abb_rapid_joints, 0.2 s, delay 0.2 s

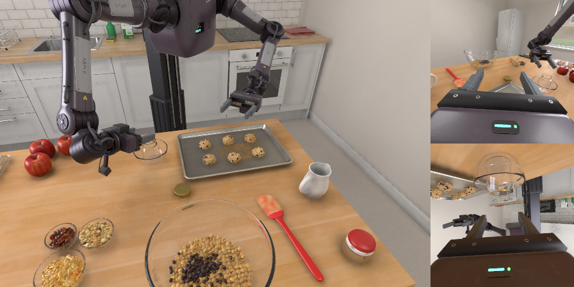R joints -21 107 -55 80 23 95 -145, 208 -483 132, -12 92 -36, -99 -13 0, 71. L joints 65 13 -110 84 22 16 -112, 431 -255 173, 6 -100 0, -100 -6 0, 82. Torso joints 854. Camera 770 -935 597, -42 69 -59, 85 53 0
T_ROB_R: MoveAbsJ [-21.4,107.2,-55.1,80.2,23.1,95.1,-144.9], vmax, fine, tool0;
T_ROB_R: g_MoveTo 70.6;
T_ROB_L: MoveAbsJ [65.2,13.0,-109.7,84.2,21.9,15.6,-112.4], vmax, fine, tool0;
T_ROB_L: g_MoveTo 82.2;
Set_torso [854.4];

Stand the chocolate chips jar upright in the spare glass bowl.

T_ROB_R: MoveAbsJ [-14.7,108.8,-59.4,79.8,21.4,98.5,-144.7], vmax, fine, tool0;
